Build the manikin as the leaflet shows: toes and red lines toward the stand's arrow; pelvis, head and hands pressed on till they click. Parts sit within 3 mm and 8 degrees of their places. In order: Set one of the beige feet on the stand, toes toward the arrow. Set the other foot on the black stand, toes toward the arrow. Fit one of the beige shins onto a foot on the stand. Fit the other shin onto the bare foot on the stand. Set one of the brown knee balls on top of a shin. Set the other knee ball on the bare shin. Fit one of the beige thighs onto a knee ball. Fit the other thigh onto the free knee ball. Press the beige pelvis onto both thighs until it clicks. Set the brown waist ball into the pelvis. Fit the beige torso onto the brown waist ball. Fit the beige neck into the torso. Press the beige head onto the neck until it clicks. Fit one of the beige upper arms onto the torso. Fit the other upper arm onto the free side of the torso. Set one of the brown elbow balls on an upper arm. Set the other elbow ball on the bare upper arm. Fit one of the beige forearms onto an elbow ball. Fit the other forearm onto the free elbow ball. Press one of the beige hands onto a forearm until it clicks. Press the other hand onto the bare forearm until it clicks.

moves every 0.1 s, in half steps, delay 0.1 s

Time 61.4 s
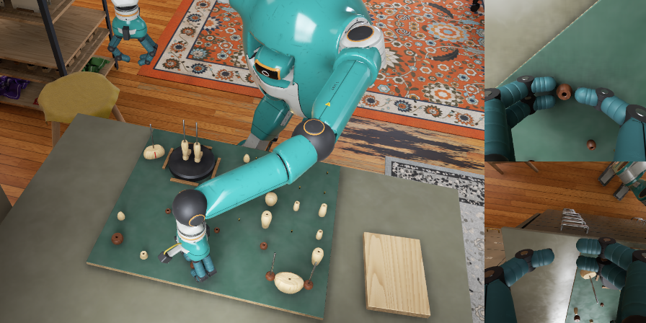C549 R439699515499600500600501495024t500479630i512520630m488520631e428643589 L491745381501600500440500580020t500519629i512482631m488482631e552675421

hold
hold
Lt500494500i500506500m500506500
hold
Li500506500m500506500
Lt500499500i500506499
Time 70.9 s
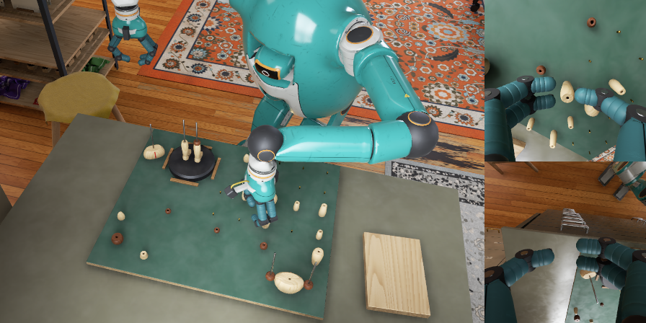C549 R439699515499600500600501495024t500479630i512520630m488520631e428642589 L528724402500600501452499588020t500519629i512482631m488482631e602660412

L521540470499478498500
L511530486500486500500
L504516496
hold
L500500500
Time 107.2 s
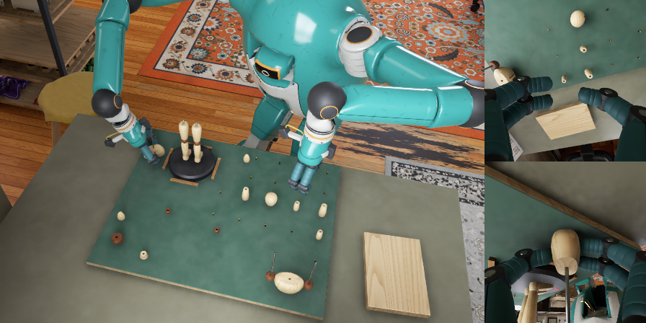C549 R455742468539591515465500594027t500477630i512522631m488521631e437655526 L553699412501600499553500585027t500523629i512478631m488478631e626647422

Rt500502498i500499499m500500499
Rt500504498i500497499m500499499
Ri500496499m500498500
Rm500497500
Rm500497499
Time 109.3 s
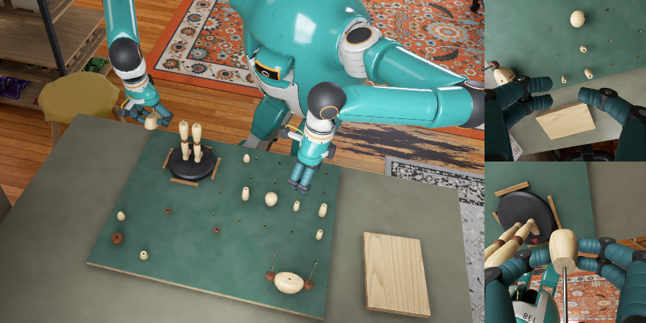C549 R458708468512599512406507532025t500477629i512520631m488519631e440632532 L553699412501600499553500585027t500523629i512478631m488478631e626647422

R521456494495440512500e519472493
R523460493496440511500e522470491
R526464494499440512500
R530468492502440513500
R531472491504440512500
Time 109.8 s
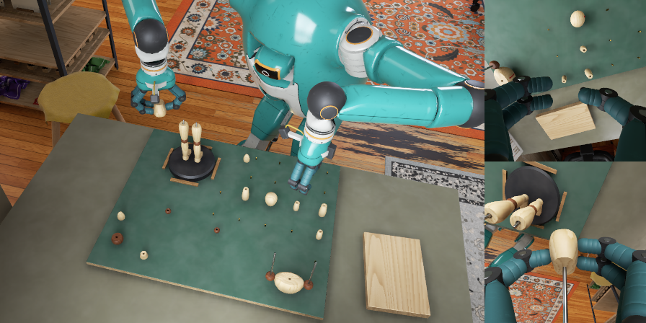C549 R463697466493599511403496475025t500477629i512520631m488519631e446626529 L553699412501600499553500585027t500523629i512478631m488478631e626647422

R534478492504440513500
R536484491507440514500e534482474
R538488490511440513500e536484473
R539494489513442513500e536492469
R538504490513444513500e533498468
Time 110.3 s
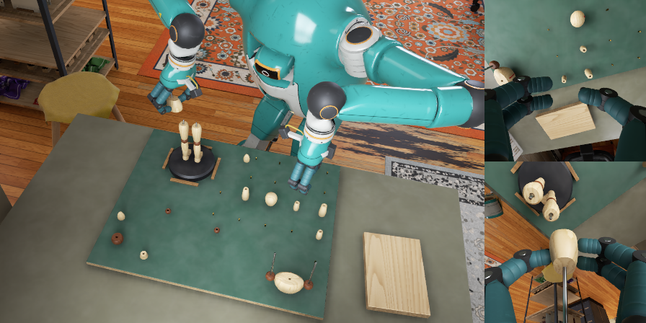C549 R473692463475596509434490426025t500477629i512520631m488519631e455622522 L553699412501600499553500585027t500523629i512478631m488478631e626647422

R531512491513446513500e529502472
R523518493514452511500e525506474
R516520496513462509500
R510520497510472506500
R504516498506484504500
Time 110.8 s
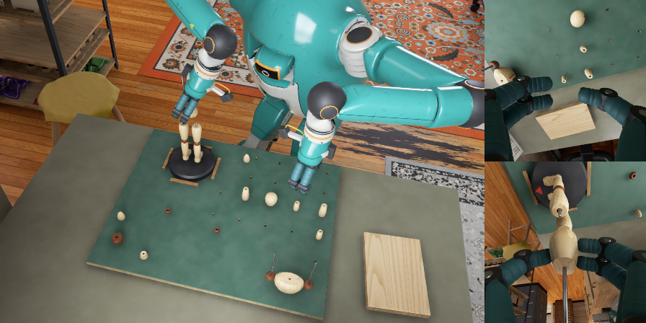C549 R480696461461592507473497404025t500477629i512520631m488519631e461624516 L553699412501600499553500585027t500523629i512478631m488478631e626647422

hold
hold
R498500501500500500500
hold
R502502499
R506506499
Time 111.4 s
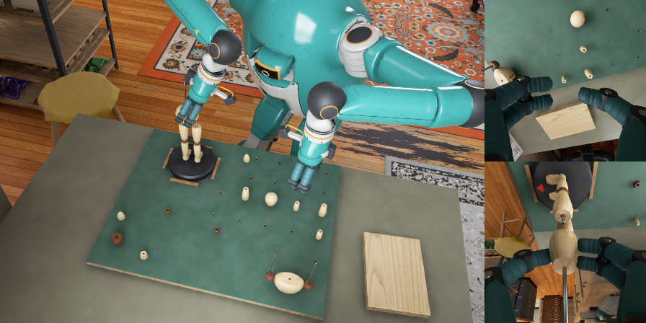C549 R480697461460591507478498402025t500477629i512520631m488519631e461624515 L553699412501600499553500585027t500523629i512478631m488478631e626647422

R508508498501498502500
R505508497
R502510499503500501500
R500510500
R500508500
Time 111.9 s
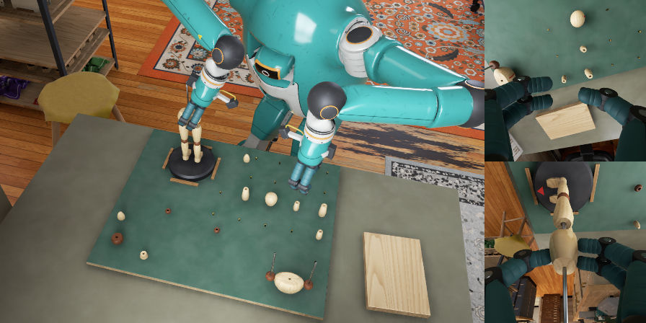C549 R481700460459591509479500402025t500477629i512520631m488519631e462626513 L553699412501600499553500585027t500523629i512478631m488478631e626647422

R500506500
R500508500
R500510500
R500510500t500504499m500495497
R500508500
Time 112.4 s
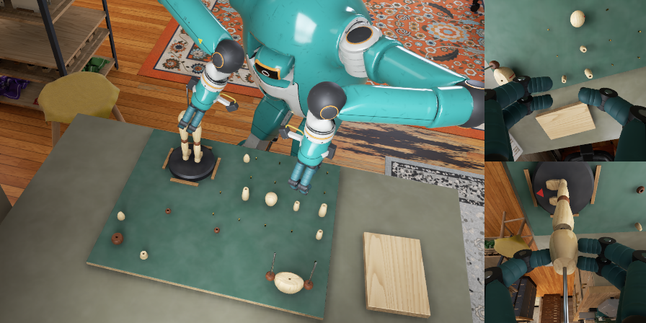C549 R481702460459591508479500402025t500477629i512520631m488519630e462627512 L553699412501600499553500585027t500523629i512478631m488478631e626647422

R500508500
hold
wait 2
R500506500t500509496i500494497m500492496
R500510500t500513494i500490496m500489494
R500514500
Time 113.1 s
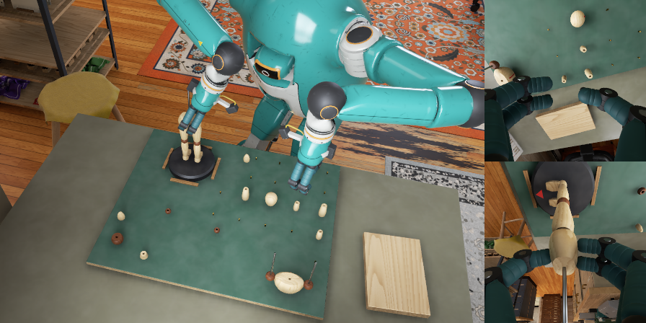C549 R481703460459591508479499402025t500478629i512520631m488519630e462628512 L553699412501600499553500585027t500523629i512478631m488478631e626647422

R500516500m500488495
R500518500
R500520500
R500516500
Ri500490495m500489496
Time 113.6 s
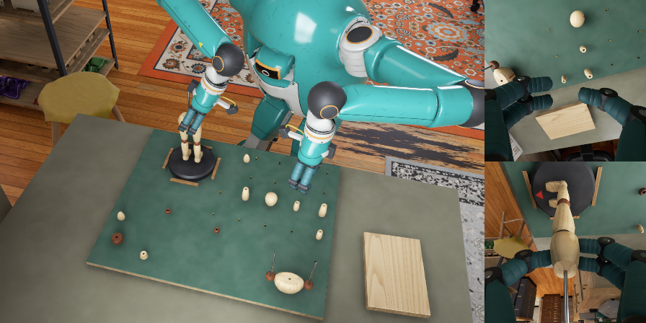C549 R481704460458591508479499402023t500479627i512519630m488520629e462628512 L553699412501600499553500585027t500523629i512478631m488478631e626647422

R500518500
hold
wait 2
R499502498
hold
hold
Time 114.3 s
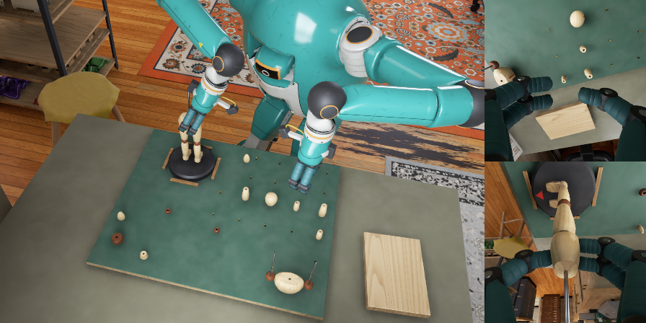C549 R481704460459591509479500402023t500479627i512519631m488520630e462628512 L553699412501600499553500585027t500523629i512478631m488478631e626647422

R499502498498500501500
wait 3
R499500498
R499498498
R499496498
hold
hold
R499500498t500508497i500492496m500491496
Rt500503499i500497499m500497499
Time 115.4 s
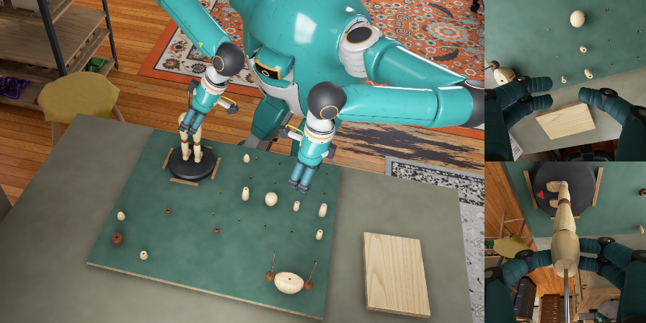C549 R481704460458591508479500402023t500479627i512520631m488520630e462628512 L553699412501600499553500585027t500523629i512478631m488478631e626647422

R499498498t500499500i500501500m500501500
Rt500498500i500502500m500502500
R497496499t500497500i500503499m500504500
R500492500t500497500i500504499m500504500
R500484500
R500474500i500503500m500502500
